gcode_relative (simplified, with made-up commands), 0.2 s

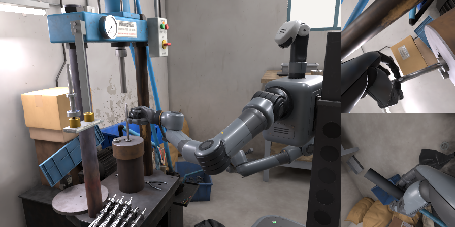R 431 -154 513, 79 -61 0, -12 -16 -98, 17, tips 17 30 124, 25 63 125, 6 64 125, -14 64 121. L 622 426 859, 52 85 -3, -84 51 -21, 0, tips 17 -39 107, 25 -62 109, 6 -45 63, -14 -43 56. Base. Camera -315 1150 1168, 66 -71 -24, -74 -67 -4

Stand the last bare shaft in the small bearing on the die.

T1 G91 G1 X0.0 Y0.0 Z0.0 A0.0 B0.0 C0.0 S17.1
T2 G91 G1 X1.9 Y-0.7 Z0.7 A-0.2 B-0.2 C0.0 S0.3
